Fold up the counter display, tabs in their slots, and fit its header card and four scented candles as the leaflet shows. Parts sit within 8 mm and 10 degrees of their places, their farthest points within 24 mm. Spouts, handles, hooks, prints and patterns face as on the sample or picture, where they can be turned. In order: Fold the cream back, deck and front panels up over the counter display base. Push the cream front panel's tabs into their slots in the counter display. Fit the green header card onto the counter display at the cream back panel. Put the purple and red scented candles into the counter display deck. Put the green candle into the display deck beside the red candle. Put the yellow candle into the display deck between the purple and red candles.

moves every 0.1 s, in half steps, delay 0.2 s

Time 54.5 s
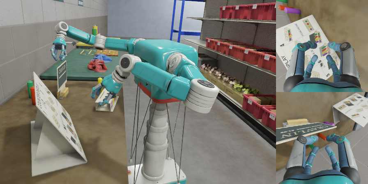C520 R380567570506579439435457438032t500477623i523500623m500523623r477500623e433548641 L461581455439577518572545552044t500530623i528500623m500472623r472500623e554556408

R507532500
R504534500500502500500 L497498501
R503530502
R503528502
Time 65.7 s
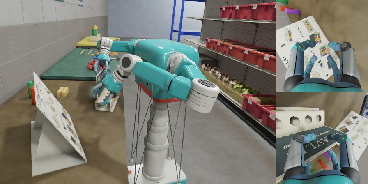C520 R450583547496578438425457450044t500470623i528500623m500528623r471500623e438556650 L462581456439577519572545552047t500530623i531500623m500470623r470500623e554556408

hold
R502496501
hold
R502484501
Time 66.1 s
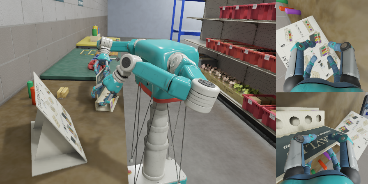C520 R450583547496578438425457450044t500471623i529500623m500529623r471500623e438556650 L462581456439577519572545552047t500530623i531500623m500470623r470500623e554556408

R502460501
R496444500500502500500
R487440499
R468452499500508500500
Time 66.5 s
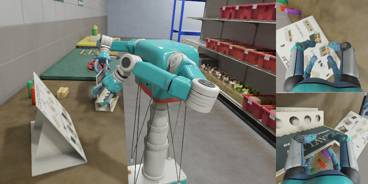C520 R450579548496578438425457450044t500471623i529500623m500529623r471500623e437553650 L462581456439577519572545552047t500530623i531500623m500470623r470500623e554556408

R441476497500520500500
R419498496500526500500
R408510494500528500500
R405518495500528500500
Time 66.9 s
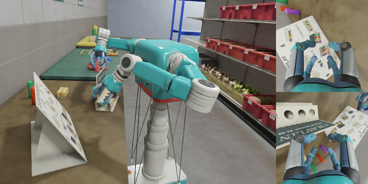C520 R442570547491578438421457456044t500471623i529500623m500529623r471500623e437548649 L462581456439577519572545552047t500530623i531500623m500470623r470500623e554556408

R405522495499530502500
R408528494499532502500
R408532494499532502500
R409532492500530500500
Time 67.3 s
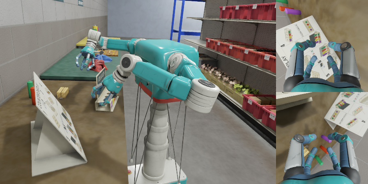C520 R421574546478578442413457474044t500471623i529500623m500529623r471500623e436551647 L462581456439577519572545552047t500530623i531500623m500470623r470500623e554556408

R408530490502526501500
R409528485501526503500e489506461
R411524482499528502500
R412522480499530502500
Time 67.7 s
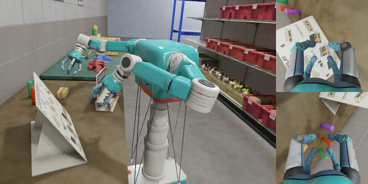C520 R400581544466579448410457494044t500471623i529500623m500529623r471500623e434555641 L462581456439577518572545552047t500530623i531500623m500470623r470500623e554556408

R414522477499532502500
R418518477499530502500
R429514479500526500500
R443510482500520500500
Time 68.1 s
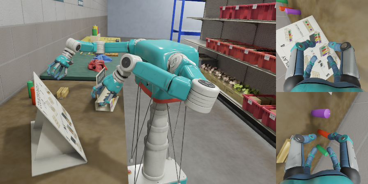C520 R379587540455578457411456514044t500471623i529500623m500529623r471500623e432556629 L462581456439577518572545552047t500530623i531500623m500470623r470500623e554556408

R457506486501514503500
R474502494501510503500
R489498498
R500498500
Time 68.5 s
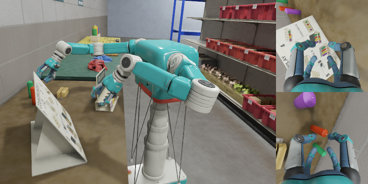C520 R366591536449578465414456528044t500471623i529500623m500529623r471500623e431557616 L462581456439577518572545552047t500530623i531500623m500470623r470500623e554556408

hold
hold
hold
R489510491
